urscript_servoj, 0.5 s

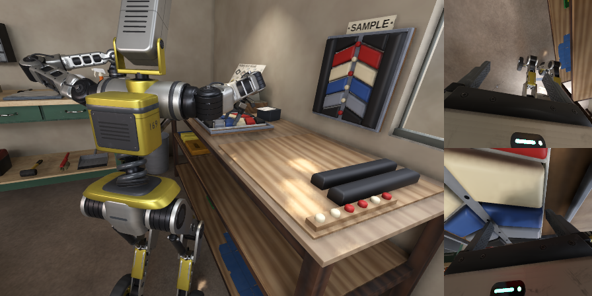R joints 102 27 -121 47 -40 85 65, 562 -213 47, -18 38 -91, -82 -56 -7, 110. L joints 147 75 -123 128 -65 100 -129, 302 296 158, 0 0 -100, 0 -100 0, 110. Torso joints 332. Base. Camera -599 -400 364, 90 18 -39, 21 -98 3
servoj([1.7780, 0.4755, -2.1155, 0.8175, -0.7021, 1.4795, 1.1422]) # right
rq_move(1) # right
servoj([2.5648, 1.3042, -2.1407, 2.2331, -1.1397, 1.7401, -2.2479]) # left
rq_move(0) # left
set_torso([0.332])
set_base([0.000, 0.000, 0.0000])

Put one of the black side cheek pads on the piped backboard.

servoj([1.9756, 0.7461, -2.1567, 1.1865, -0.7937, 1.4604, 1.2208]) # right
set_base([0.000, 0.000, -0.0003])
